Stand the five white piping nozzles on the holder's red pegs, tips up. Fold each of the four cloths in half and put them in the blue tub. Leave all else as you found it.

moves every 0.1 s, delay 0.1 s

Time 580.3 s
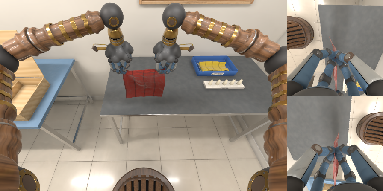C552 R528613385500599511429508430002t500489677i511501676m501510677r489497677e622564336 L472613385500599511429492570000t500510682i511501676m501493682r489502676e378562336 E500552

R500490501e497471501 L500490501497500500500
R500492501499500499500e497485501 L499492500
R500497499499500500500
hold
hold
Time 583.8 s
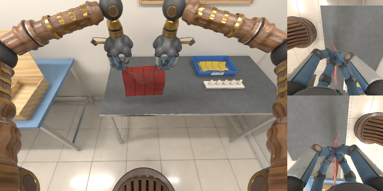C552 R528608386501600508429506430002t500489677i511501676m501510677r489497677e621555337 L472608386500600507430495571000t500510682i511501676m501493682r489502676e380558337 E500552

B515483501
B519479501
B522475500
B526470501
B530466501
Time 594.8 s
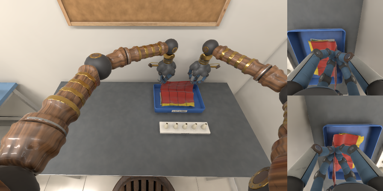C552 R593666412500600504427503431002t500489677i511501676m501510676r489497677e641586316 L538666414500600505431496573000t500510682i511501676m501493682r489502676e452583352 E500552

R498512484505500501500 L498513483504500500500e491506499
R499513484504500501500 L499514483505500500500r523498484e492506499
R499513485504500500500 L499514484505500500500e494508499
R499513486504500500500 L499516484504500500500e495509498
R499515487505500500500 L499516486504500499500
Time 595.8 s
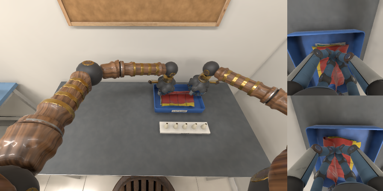C552 R593682399500598521427514433002t500489676i511501676m501510677r489498677e651599298 L538683399501598521431485571000t500510682i511501676m501493682r489502676e441591351 E500552

R499510492 L498512491502500500500
R498509493502500500500 L499510493502500500500
R499508495 L499507495i477499484e502502499
R499506496502500500500 L499506495501500500500
R499504497 L499504497
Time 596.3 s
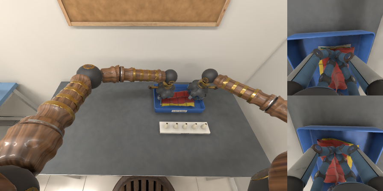C552 R593688395500597525427517433002t500489676i511501676m501510677r489498677e652603293 L538690396501597525431482571000t500510682i511501676m501493682r489502676e440595350 E500552

R499502497 L499502497
hold
R499500499
hold
hold
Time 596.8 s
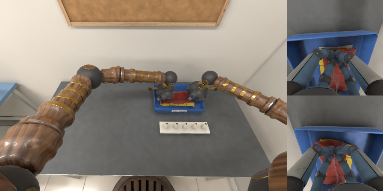C552 R593690395500597526427518434002t500489676i511501676m501510677r489498677e652604292 L538691395500597525431482570000t500510682i511501676m501493682r489502676e440595350 E500552

R499498499
L499499499501500500500
R499499498 L499500498
R499500497 L499501497
R499501496t500512491i480499486m499479485r522502485 L499501496t500477485i480499487m498534479r520498487
R499501495t500502496i493499494m499493493r508502493 L499501495t500492492i493499494m498515489r507498494
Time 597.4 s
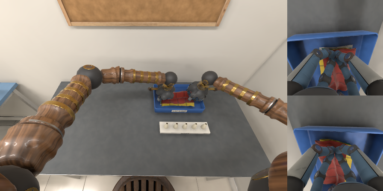C552 R593690394500597526427518434002t500489676i511501676m501510677r489498677e652604292 L538691395500597526431481570000t500510682i511501676m502493682r489502676e440595350 E500552

R499501496t500494501i505499501m499505500r496502500 L499501495t500502498i498499501m499501495r501498501
Rt500486503i515500503m499516503r485503502 Lt500512500i508499503m498491497r492498503
Rt500484503i518500504m499518503r482503503 Lt500514498i515500504m497477498r484498504
Rt500489502i513500503m500514503r487501503 Lt500516499i516499502m497477495r480498502
Rt500497500i505500501m500505501r495500501 Lt500508499i510500501m499485498r488499501
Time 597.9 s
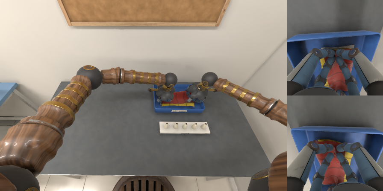C552 R592691393500597526427518434027t500476678i523500678m500523678r477500678e652605291 L538692394500597526431481570016t500520680i518500678m500484679r483500678e440596350 E500552

L499499499t500503500i504500500m500496500r496500500
Rt500501500 Lm501502502
hold
hold
hold
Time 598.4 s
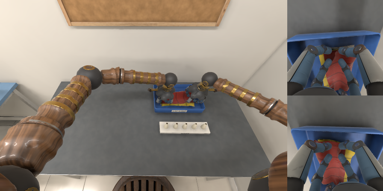C552 R592691393500597526427518434036t500472679i528500679m500528679r472500679e652605291 L538692394500597526431481570037t500528679i527500679m500471679r472499679e440596350 E500552

Lm500501500
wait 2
R499496498 L499497498
R499492497 L499493497
R499487495500500499500 L499488495499500499500
R499483494499500499500 L499483494
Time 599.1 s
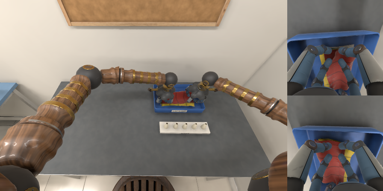C552 R592689393500597526427518434035t500472679i528500679m500528679r472500679e652604290 L538690393501597526431481570035t500528679i528500679m500473679r472499679e439596350 E500552

R498481493e503488504 L499480493499500500500
R499480492498501500500 L499479493498500500500
R499480492 L498479493498500500500e499489503
R498480492498500500500 L498480494497500500500e499488503
R498480492497499499500 L498479494497500500500
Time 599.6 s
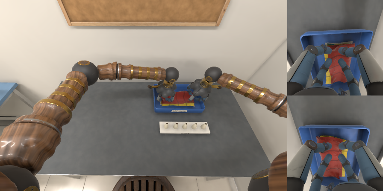C552 R592679389501597524427517434035t500472679i528500679m500528679r472500679e655598290 L537680390501597523431484571035t500528679i528500679m500473679r472499679e437591351 E500552

R498480493496500500500 L498479494496500500500
R497482493496500500500 L497480494496500500500
R498484493496500500500 L497482495497500500500
R498488495497500500500 L498486496497500500500
R498492496498500500500 L499491497
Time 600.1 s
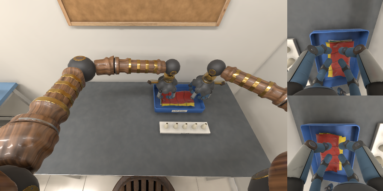C552 R592669385501599517427513433035t500472679i528500679m500528679r472500679e656592292 L537670387501599517431488572035t500528679i528500679m500473679r472499679e435586353 E500552

R499495498
L499498499
hold
hold
R497497498499500500500t500497500i502500500m500503500r497500500 L496497498t500503500i503500500m500497500r497501500
R495495497t500492500i508500500m500508500r492500500 L493495497499500501500t500509500i509500500m500491500r492501500
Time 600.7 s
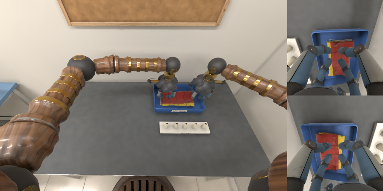C552 R592668385501599516427512432035t500472679i528500679m500528679r472500679e656591292 L537668387501599516431489572035t500528679i528500679m500473679r472499679e435585353 E500552

R492492496499500500500t500487500i513500500m500513500r487500500 L489492496t500514500i514500500m500486500r487500500
R490489494498500500500t500486500i515500500m500515500r485500500 L485489494498500500500t500514500i514500500m500485500r486500500
R486485493498500500500 L479485493497500500500i510500500e483492500
R482482492497500500500m500506500r494500500 L474482492497500500500e478491499
R479480490497500500500 L469480491497500500500e474491498
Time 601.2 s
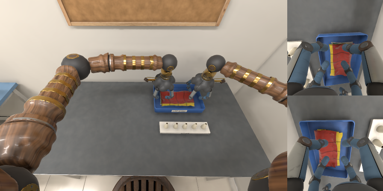C552 R587664383501599513427510432066t500457679i543500679m500543679r457500679e655589295 L530664384500599513431491572067t500544679i543500679m500457679r458500678e428583353 E500552

R475480489496500501500 L466480490497500501500e472491497
R473482489496500501500 L464482489496500501500e469492495
R472484489497500500500 L463484489
R470488488498500500500 L463488488497500500500
R469490488498500500500e487496520 L462491488497500501500
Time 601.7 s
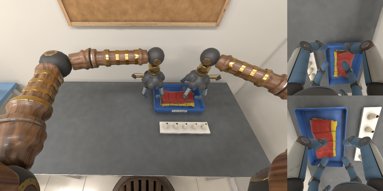C552 R574654377500600507427505432070t500455679i545500679m500545679r455500679e652585302 L512654379500600508431494573070t500545679i545500679m500455679r456500679e411578350 E500552

R467492488498500500500e486496521 L462492488497500501500
R467492488498500500500 L462492488
R466492488498499500500 L461493488498500500500e467494486
R464493488498499500500 L460493488497500500500
R463494488498500500500 L460493488
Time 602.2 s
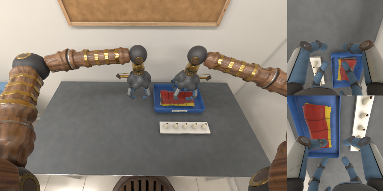C552 R557650371500600504427503431070t500455679i545500679m500545679r455500679e645583313 L492650373500600504431497573070t500545679i545500679m500455679r456500679e391576343 E500552

R462494488498500501500 L460494488498500501500
R460494487498500501500e474500525 L459495488498500501500
R460495487e473499525 L459495488
R459496487499500500500e470501525 L459496487499500500500
R458497487e469502524 L460497487498500500500
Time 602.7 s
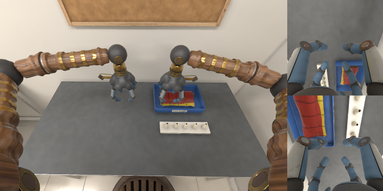C552 R537647365500600501427501431070t500455679i545500679m500545679r455500679e633583325 L470647367500600502432499573070t500545679i545500679m500455679r456500679e372575331 E500552

R461497489 L464497489
R467498491 L469498490
R474499492 L475499492e483495483
R479499493 L481499494e486496486
R485499495 L487498495
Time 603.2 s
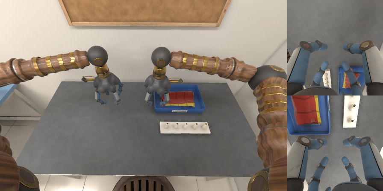C552 R518646360500600500427500432070t500455679i545500679m500545679r455500679e619584336 L452646362500600500432500573070t500545679i545500679m500455679r456500679e358573318 E500552

R491499496 L491499496
R496500497
hold
R501499499499500500500
L501499499
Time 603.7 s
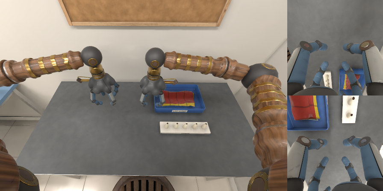C552 R512646358500600500427500431070t500455679i545500679m500545679r455500679e615585339 L448646360500600500432500573070t500545679i545500679m500455679r456500679e355573314 E500552

hold
hold
hold
R502500499 L502499499
R503500499
L502499499
